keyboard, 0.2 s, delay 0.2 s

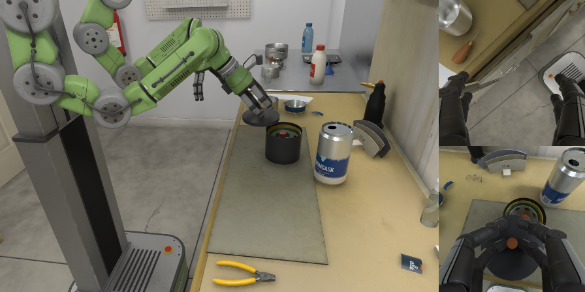R 119 373 860, 64 77 -1, -1 0 -100, 12, tips 18 -14 146, 18 14 147, -18 15 147, -18 -15 146. L -44 444 1210, 28 94 -17, -78 12 -62, 126, tips 18 74 147, 18 -74 147, -18 -74 147, -18 74 147. Base. Camera 531, -2 50 86, 100 4 0

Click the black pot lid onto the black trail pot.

R> d14 s7 j1 ring 0 1 0
